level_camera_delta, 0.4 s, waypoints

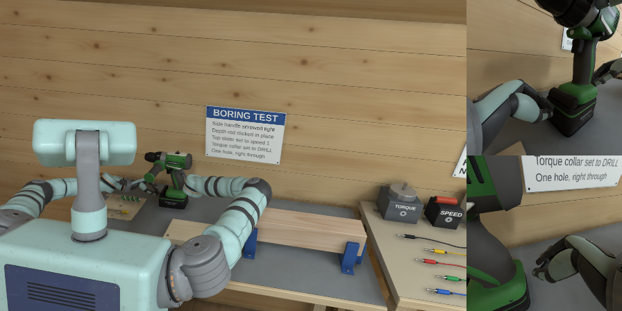R -131 695 1067, -51 72 47, 74 9 66, 6, tips 13 28 105, 17 46 106, 3 46 106. L -301 728 1096, 80 57 -20, -38 22 -90, 0, tips 12 -35 104, 19 -42 105, 3 -41 105. Base. Camera 776, 2 43 90, 100 -5 0

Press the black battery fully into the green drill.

R491509501500501500494t500509499i500496500m500496500 Lt500497499i500503499m500500500 B500500500
